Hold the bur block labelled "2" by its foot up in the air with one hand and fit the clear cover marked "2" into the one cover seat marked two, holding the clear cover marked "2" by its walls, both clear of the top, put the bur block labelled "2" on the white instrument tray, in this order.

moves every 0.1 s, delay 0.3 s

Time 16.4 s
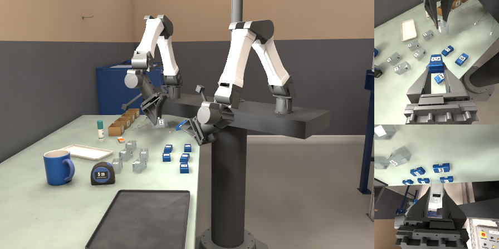C513 R470572573556578471546501589029 L494571545437556554569509572029

R529474458497507484500
R529481464498504488500
R526491472500502493500
R520498479500501497500
R512501487
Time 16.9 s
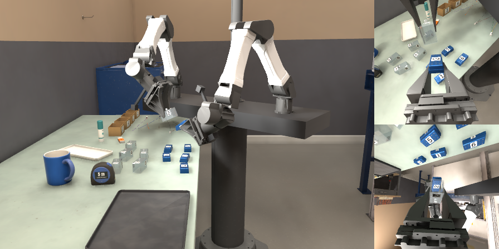C513 R482559553568559457559489580029 L494571545437556554569509572029

hold
R502502495
hold
hold
hold
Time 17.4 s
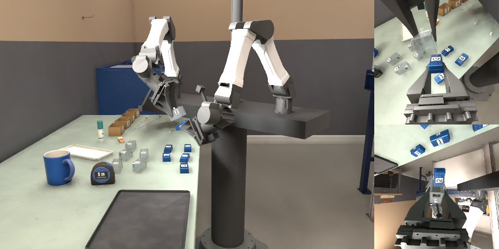C513 R489558547570556456560487579029 L494571545437556554569509572029

R505509497501501499500
R509515498501502498500
R509515499
R507513501502501499500
R505512500 L500501503502501500500
R504515500 L499498502502501501500
R504516501503500501500 L499496503502501502500
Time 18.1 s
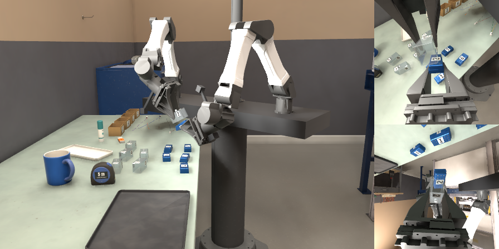C513 R491560546570555455561486578029 L494571545437556554569509572029

R505516504504500501500 L497494503502501503500
R509517516508500498500 L495490498501500505500
R513520529514500496500 L492487492500499507500
R516524542518499496500 L489483489499499508500
R516525546520499496500 L487479486499499510500
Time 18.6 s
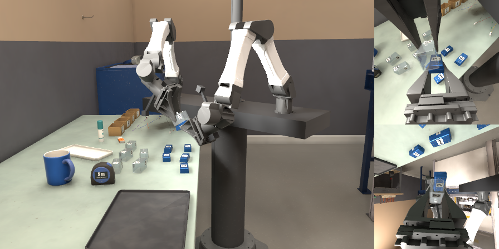C513 R492562545570555455561486578029 L494571545437556554569508572029

R516526544519501494500 L485477484498498511500
R515526540516502492500 L484477482
R516527540516502491500 L483476482497498512500
R517528541517502491500
R519529542517502494500 L483474483497498513500
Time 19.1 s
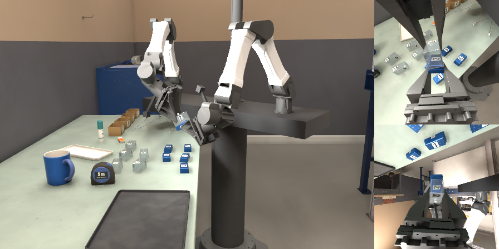C513 R493563549571555456561484577029 L494571545437556554569508572029

R521530543517503497500 L482473484
R523531544517503499500 L482472485497499514500
R523532543517503499500 L482471486497500515500
R520533535516502499500 L483469491499501515500
R516534525515500499500 L484466498501503516500
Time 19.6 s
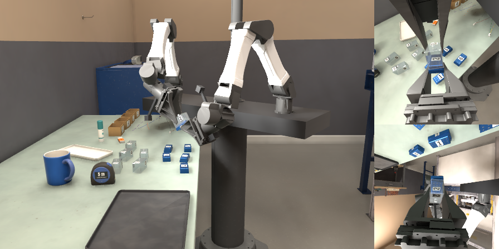C513 R493565549569549447565492576029 L494571545437556554569507572029

R513533517513501501500 L485463504503505517500
R510531511510501503500 L486461508505506517500
R510531511 L486461509506507517500
R509528510510501502500 L487463509506506516500
R506517505506501501500 L489470507505505513500
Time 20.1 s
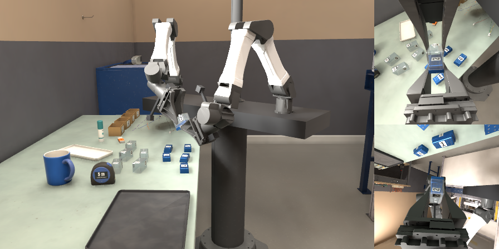C513 R494565549563549440569500573029 L494571546437556555569508572029

R503505500502501501500 L492478505504503509500
R502497496499501501500 L495487504503502506500
R500492493497501501500 L497494502502501503500
R500491492 L497495502
L497495502502500503500
hold
R501491493497501501500 L498496503502501502500
hold
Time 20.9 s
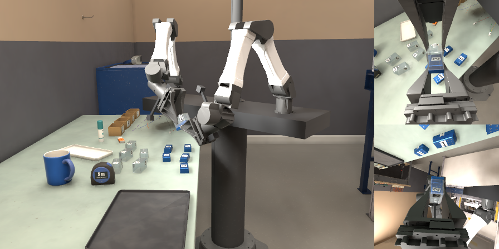C513 R493565548563549440569501573029 L494571546437556554570509571029

hold
R501495496498501500523 L499499501501500501500
R501498498499500500500 L500501500500500500500
R501498499500500500500 L500502501
R501498499
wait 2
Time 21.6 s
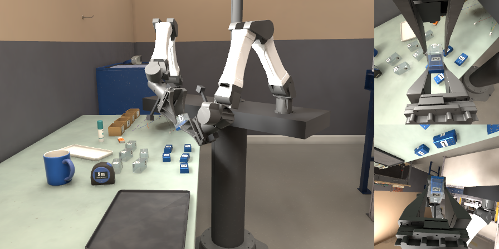C513 R493565548563549440569501572052 L494572545437556554569509572029

hold
hold
R501510495499499501500
R502520492499498501500
R502519492
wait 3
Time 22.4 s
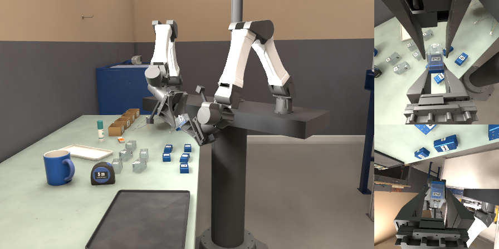C513 R493569547563549440568501573052 L494572545437556554569509572029

hold
R502501496499499501460
R502501496499499501460
R502501496499499500463
R501501496
R501501496
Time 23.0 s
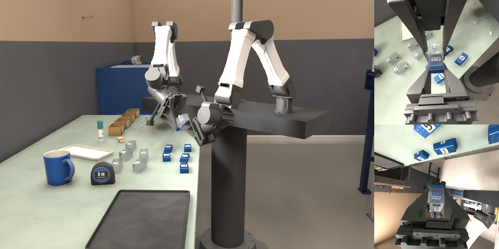C513 R494570547563550441568501573029 L494572545437556553569509572029

hold
hold
L500500502501500500522
hold
hold
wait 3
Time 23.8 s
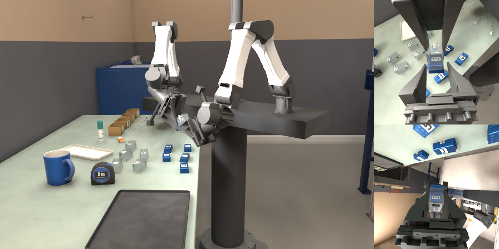C513 R494570547563550441568501573029 L494572545437556553569509572051

R493489499499501501500 L506492492500500501500
R482480502500503501500 L513485482500500502500
R465482500503509501500 L521479473499500502500
R447487495505515502500 L526476465498500502500
R437492491506518503500 L532481462498499501500
R437496490506519502500 L535488463499500499500
R439503493507519502500 L534490467
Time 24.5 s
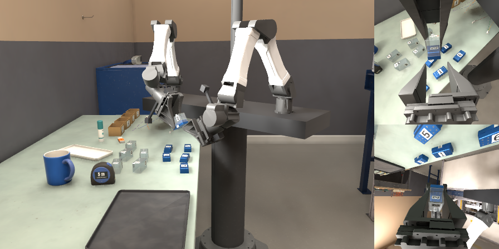C513 R490570549562553441570497571029 L498570542438556554569507572051

R439510500509519501500 L531490471500500500500
R439513506510519500500 L526494479501500500500
R439512509510520500500 L520497487
R439511510510521500500 L512499493
R440510511510521500500 L506501496501500499500
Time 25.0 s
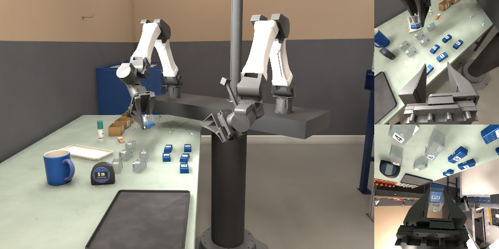C513 R458570547538564434589492544029 L516562524437557553569509572051

R441509513511522500500
R441509517511524500500 L502503498
R443510520511525500500
R445511523512527501500
R446512526512527501500
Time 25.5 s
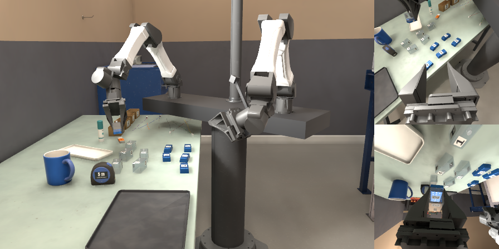C513 R430576554516577438599487509029 L521561521437557554569508572051

R449514527511526501500
R455520523509523501500
R464526518506518502500
R480530512504511501500
R493528507502506500500
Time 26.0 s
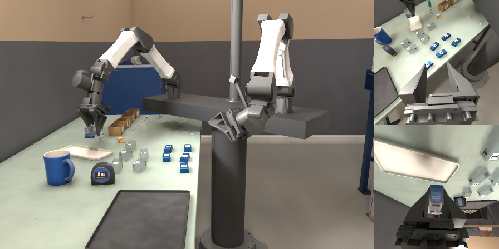C513 R405582565491588453594492466029 L521561521437557554569508572051

R496518502
R497508500
hold
hold
hold
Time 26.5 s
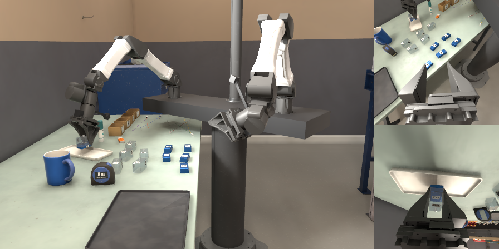C513 R397593570483591462587495450029 L521561521437557554569508572051

R503516501501500499500
R506526500502500499500
R503528502
R500520501
R499513499
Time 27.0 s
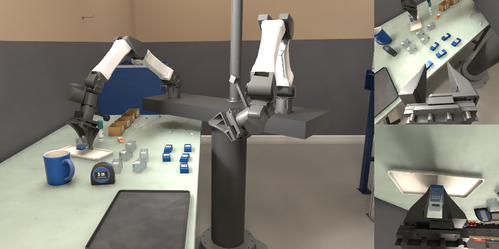C513 R397596570483591461587495451029 L521561521437557554569508572051

R502515500
R502515501
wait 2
R500506501500500500524
R500498500
R501497499
R499496501
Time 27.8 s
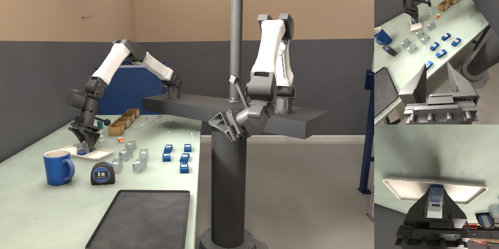C513 R397600570483591462587495450029 L521561521437557554569508572051

R502488503
R505478508
R508466514500499500500
R508456518499499500500
R507453520
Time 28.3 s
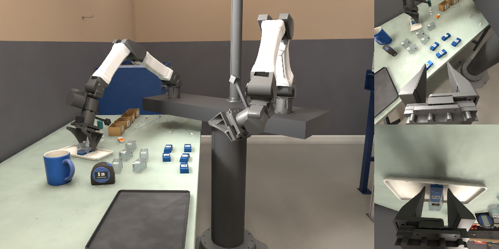C513 R397598571483591462587495450053 L521561521437557554569508572051

R508455522
R511461522
R513467522
R512475518
R509481515
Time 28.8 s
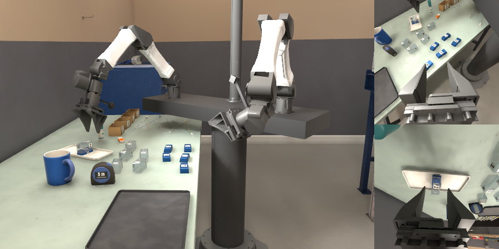C513 R401580580483591461587495450053 L521561521437557554569508572051

R505487509
hold
R502494503
hold
hold
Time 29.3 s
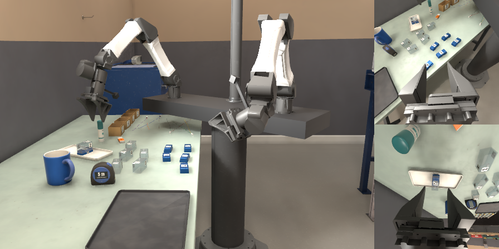C513 R405572586483591462587495450053 L521561521437557554569508572051

hold
hold
hold
hold
hold
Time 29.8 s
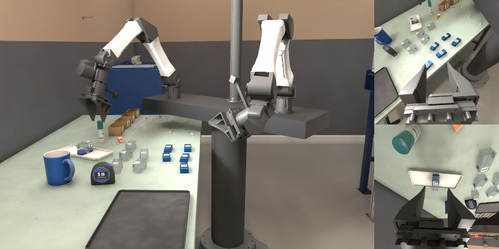C513 R405572586483591462587495450053 L521561521437557554569508572051

hold
hold
hold
hold
hold
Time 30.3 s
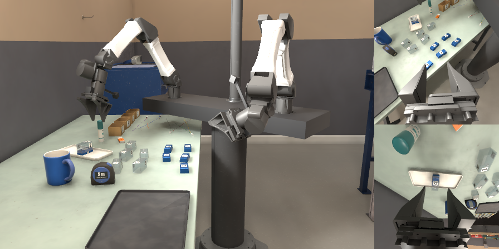C513 R405572586483591462587495450053 L521561521437557554569508572051

done
